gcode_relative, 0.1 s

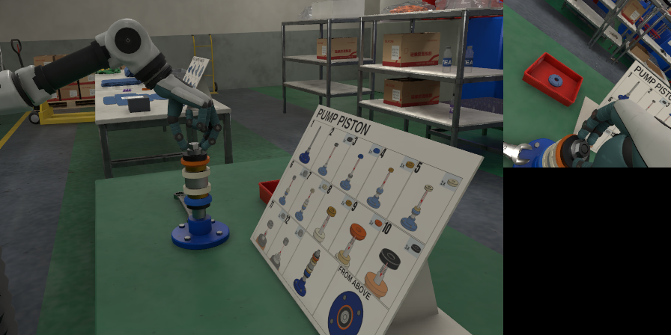R 578 -464 1001, -1 -1 -100, 98 -21 -1, 24, tips 15 27 124, 24 66 125, 6 67 126, -10 41 59, -22 40 53. Base. Camera 333 -1316 1209, 38 88 -29, 91 -40 -4

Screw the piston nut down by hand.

G91 G1 X0.7 Y0.0 Z-0.1 A-0.1 B-0.2 C9.4 S21.9
M100 (thumb) -0.1 2.1 0.0
M100 (index) 0.0 -1.8 0.0
M100 (middle) 0.5 -3.0 -0.5
M100 (ring) 0.0 0.5 3.1
M100 (little) 0.5 -0.1 2.1
